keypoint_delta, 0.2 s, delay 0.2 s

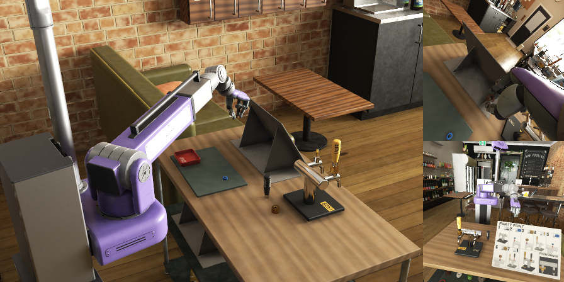R 71 832 1828, 0 100 -1, 79 0 61, 12, tips 15 33 122, 23 61 123, 6 60 123, -8 30 66, -17 31 59. Base. Camera 1886, -2 46 89, 100 4 0

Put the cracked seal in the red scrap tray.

R418524550510499507488499495t501506498i500497499m500497499r500500498l501500501
